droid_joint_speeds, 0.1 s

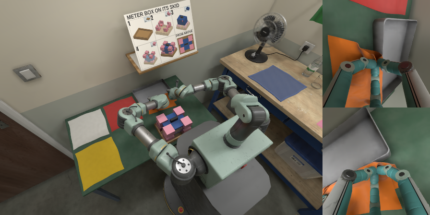R joints 76 28 -91 102 63 -92 -100, 625 -101 54, 66 -1 -76, -66 -50 -57, 0, tips 0 -7 145, 8 4 145, -8 0 144. L joints 89 20 -110 100 -162 82 103, 625 64 53, 66 0 -75, 65 50 57, 1, tips 0 10 144, 7 -4 141, -4 -5 145. Torso joints 324. Base. Camera -51 368 993, 51 -29 -81, -50 -87 0

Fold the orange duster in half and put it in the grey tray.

[-0.01, -0.01, 0.00, -0.02, -0.01, 0.02, -0.01, 0.82, 0.000, 0.000, 0.000, 0.000, 0.000, 0.000, 0.000, 0.000, 0.000, -0.01, -0.01, 0.01, -0.03, 0.01, -0.02, -0.01, 0.88, 0.000, 0.000, 0.000, 0.000, 0.000, 0.000, 0.000, 0.000, 0.000, 0.000, 0.000, 0.000, 0.00]
